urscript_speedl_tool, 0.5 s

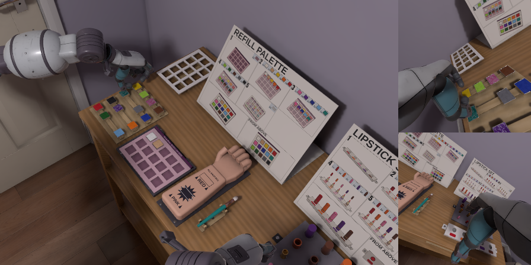R 79 902 286, 0 100 0, 83 0 55, 119, tips 21 -14 152, 30 130 154, 6 130 155. L -224 1052 984, 0 100 -1, -79 -1 -61, 17, tips 24 -32 133, 26 -85 135, 9 -54 93. Camera 1083, 0 81 59, 100 0 0

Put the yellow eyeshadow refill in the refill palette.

speedl(in_tool([0.000, 0.000, 0.000, 0.00, 0.00, 0.00]), a=5) # right
rq_move(0) # right
set_thumb([0.000, 0.000, 0.000]) # right
set_index([0.000, 0.000, 0.000]) # right
set_middle([0.000, 0.000, 0.000]) # right
speedl(in_tool([0.003, 0.002, 0.023, 0.00, 0.00, 0.00]), a=5) # left
rq_move(219) # left
set_thumb([0.000, 0.000, 0.000]) # left
set_index([0.000, 0.000, 0.000]) # left
set_middle([0.000, 0.000, 0.000]) # left
